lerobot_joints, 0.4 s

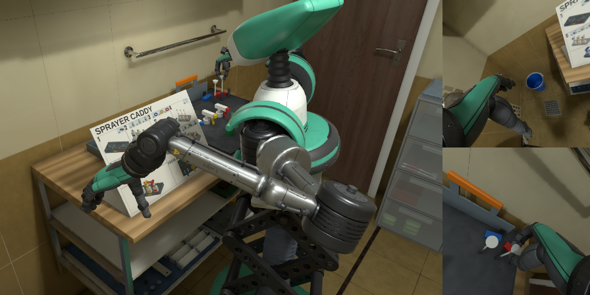R joints 110 93 -106 58 95 -51 -6, 407 -764 139, -1 1 -100, 87 -50 -1, 13, tips 16 34 123, 23 61 125, 6 63 124, -10 40 59, -21 40 53. L joints 90 131 -62 133 106 -67 6, 302 438 283, -1 0 -100, -100 0 1, 96, tips 15 12 123, 21 -106 124, 4 -106 125, -12 -107 122, -28 -104 102. Torso joints 241. Base. Camera -43 959 797, 21 -83 -52, -96 -27 4
{"right_j1.pos": 109.7, "right_j2.pos": 93.4, "right_j3.pos": -105.7, "right_j4.pos": 58.4, "right_j5.pos": 95.1, "right_j6.pos": -50.7, "right_j7.pos": -6.5, "right_grip.pos": 13, "right_thumb_x.pos": 15.7, "right_thumb_y.pos": 34.2, "right_thumb_z.pos": 123.2, "right_index_x.pos": 23.2, "right_index_y.pos": 61.2, "right_index_z.pos": 124.5, "right_middle_x.pos": 6.4, "right_middle_y.pos": 62.8, "right_middle_z.pos": 124.3, "right_ring_x.pos": -9.7, "right_ring_y.pos": 40.3, "right_ring_z.pos": 58.6, "right_little_x.pos": -21.3, "right_little_y.pos": 40.2, "right_little_z.pos": 53.1, "left_j1.pos": 90.0, "left_j2.pos": 130.5, "left_j3.pos": -61.6, "left_j4.pos": 133.4, "left_j5.pos": 105.5, "left_j6.pos": -66.5, "left_j7.pos": 6.5, "left_grip.pos": 100, "left_thumb_x.pos": 15.1, "left_thumb_y.pos": 12.0, "left_thumb_z.pos": 123.1, "left_index_x.pos": 21.1, "left_index_y.pos": -105.7, "left_index_z.pos": 124.2, "left_middle_x.pos": 4.0, "left_middle_y.pos": -106.2, "left_middle_z.pos": 125.3, "left_ring_x.pos": -12.5, "left_ring_y.pos": -106.9, "left_ring_z.pos": 121.5, "left_little_x.pos": -28.1, "left_little_y.pos": -104.4, "left_little_z.pos": 102.2, "t1.pos": 241.5, "forward.pos": 0.0, "left.pos": 0.0, "turn_left.pos": 0.0}

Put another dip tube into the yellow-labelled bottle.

{"right_j1.pos": 111.9, "right_j2.pos": 93.3, "right_j3.pos": -100.5, "right_j4.pos": 58.5, "right_j5.pos": 90.8, "right_j6.pos": -57.0, "right_j7.pos": -5.8, "right_grip.pos": 0, "right_thumb_x.pos": 16.3, "right_thumb_y.pos": 43.5, "right_thumb_z.pos": 120.6, "right_index_x.pos": 22.3, "right_index_y.pos": 56.0, "right_index_z.pos": 122.8, "right_middle_x.pos": 6.1, "right_middle_y.pos": 58.9, "right_middle_z.pos": 123.3, "right_ring_x.pos": -9.7, "right_ring_y.pos": 41.1, "right_ring_z.pos": 56.6, "right_little_x.pos": -21.1, "right_little_y.pos": 40.8, "right_little_z.pos": 52.0, "left_j1.pos": 90.0, "left_j2.pos": 130.5, "left_j3.pos": -61.6, "left_j4.pos": 133.4, "left_j5.pos": 105.5, "left_j6.pos": -66.5, "left_j7.pos": 6.5, "left_grip.pos": 100, "left_thumb_x.pos": 15.1, "left_thumb_y.pos": 12.0, "left_thumb_z.pos": 123.1, "left_index_x.pos": 21.1, "left_index_y.pos": -105.7, "left_index_z.pos": 124.2, "left_middle_x.pos": 4.0, "left_middle_y.pos": -106.2, "left_middle_z.pos": 125.3, "left_ring_x.pos": -12.5, "left_ring_y.pos": -106.9, "left_ring_z.pos": 121.5, "left_little_x.pos": -28.1, "left_little_y.pos": -104.4, "left_little_z.pos": 102.2, "t1.pos": 241.5, "forward.pos": 0.0, "left.pos": 0.0, "turn_left.pos": 0.0}
